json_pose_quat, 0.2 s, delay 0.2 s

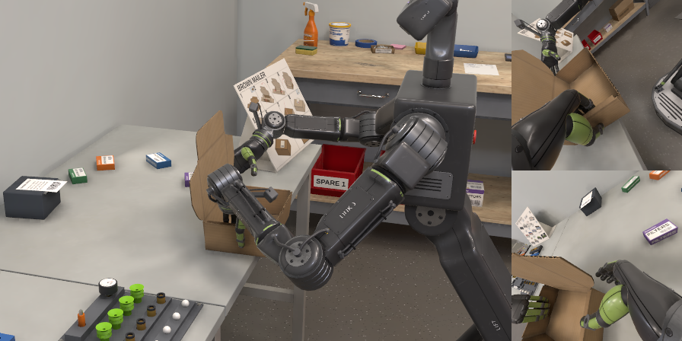R 534 -165 937, -26 90 -36, 92 11 -39, 82, tips 15 -2 124, 21 96 125, 4 96 125, -13 96 122, -27 95 107. L 437 106 885, 1 1 -100, -4 100 1, 5, tips 16 -39 122, 20 -59 124, 5 -59 124, -12 -60 121, -28 -60 109. Base. Camera -28 1659 1704, 25 -90 -36, -96 -27 1
{"right": {"position": [0.534, -0.165, 0.937], "rotation": [0.513, -0.626, -0.538, -0.237], "gripper": 0.082, "thumb": [0.015, -0.002, 0.124], "index": [0.021, 0.096, 0.125], "middle": [0.004, 0.096, 0.125], "ring": [-0.013, 0.096, 0.122], "little": [-0.027, 0.095, 0.107]}, "left": {"position": [0.437, 0.106, 0.885], "rotation": [0.003, -0.018, 1.000, 0.004], "gripper": 0.005, "thumb": [0.016, -0.039, 0.122], "index": [0.020, -0.059, 0.124], "middle": [0.005, -0.059, 0.124], "ring": [-0.012, -0.060, 0.121], "little": [-0.028, -0.060, 0.109]}, "base": [0.000, 0.000, 0.000]}

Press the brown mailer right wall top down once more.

{"right": {"position": [0.526, -0.139, 0.920], "rotation": [0.513, -0.627, -0.535, -0.238], "gripper": 0.083, "ring": [-0.013, 0.097, 0.122], "little": [-0.028, 0.098, 0.106]}, "left": {"position": [0.436, 0.106, 0.880], "rotation": [0.001, -0.018, 1.000, 0.005], "gripper": 0.000, "thumb": [0.018, -0.053, 0.117], "index": [0.020, -0.051, 0.121], "middle": [0.005, -0.055, 0.122], "ring": [-0.012, -0.059, 0.121]}}
